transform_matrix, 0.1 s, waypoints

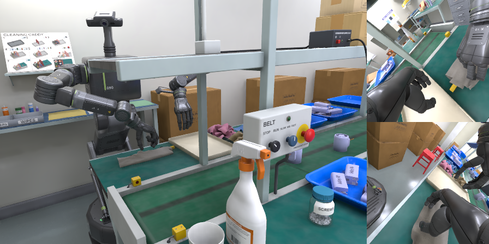R 410 20 32, -1 2 -100, -9 100 2, 42, tips 15 18 124, 23 75 125, 6 75 125, -10 40 66, -21 39 60. L 463 178 112, 1 0 -100, -94 34 -1, 35, tips 15 -22 124, 21 -72 125, 4 -72 125, -13 -73 122, -28 -74 109. Base. Camera 1483 -398 461, -83 48 -27, 51 86 -5
right matrix: -0.996 -0.092 -0.008 0.410 -0.092 0.996 0.017 0.020 0.006 0.017 -1.000 0.032; gripper: 0.042; thumb: 0.015 0.018 0.124; index: 0.023 0.075 0.125; middle: 0.006 0.075 0.125; ring: -0.010 0.040 0.066; little: -0.021 0.039 0.060
left matrix: -0.342 -0.940 0.006 0.463 -0.940 0.342 -0.002 0.178 0.000 -0.007 -1.000 0.112; gripper: 0.035; thumb: 0.015 -0.022 0.124; index: 0.021 -0.072 0.125; middle: 0.004 -0.072 0.125; ring: -0.013 -0.073 0.122; little: -0.028 -0.074 0.109
base: 0.000 0.000 0.000

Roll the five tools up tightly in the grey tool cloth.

right matrix: -0.996 -0.086 -0.008 0.409 -0.086 0.996 0.016 0.021 0.006 0.017 -1.000 0.019; thumb: 0.015 0.019 0.124; ring: -0.010 0.040 0.065; little: -0.021 0.039 0.059
left matrix: -0.329 -0.944 -0.001 0.463 -0.944 0.329 0.000 0.179 0.001 0.001 -1.000 0.111; gripper: 0.034; thumb: 0.015 -0.022 0.125; index: 0.021 -0.071 0.125
base: 0.000 0.000 -0.001
